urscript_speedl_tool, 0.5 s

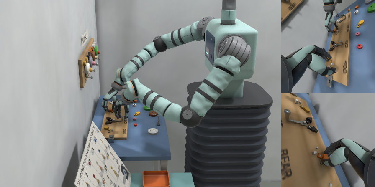R -175 769 1711, 1 100 0, -86 1 -51, 19, tips 12 22 106, 20 54 105, 5 54 105. L -95 704 1468, 0 100 -1, 72 0 -69, 31, tips 12 -17 105, 20 -61 106, 6 -61 105. Base. Camera 1639, 0 37 93, 100 1 0

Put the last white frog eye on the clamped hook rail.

speedl(in_tool([0.000, -0.001, -0.077, 0.00, 0.00, 0.00]), a=5) # right
rq_move(153) # right
set_thumb([0.000, -0.015, -0.002]) # right
set_index([0.000, 0.015, 0.000]) # right
set_middle([0.000, 0.015, 0.000]) # right
speedl(in_tool([0.000, 0.000, 0.000, 0.00, 0.00, 0.00]), a=5) # left
rq_move(157) # left
set_thumb([0.000, 0.000, 0.000]) # left
set_index([0.000, 0.000, 0.000]) # left
set_middle([0.000, 0.000, 0.000]) # left
set_base([0.000, 0.000, 0.000])
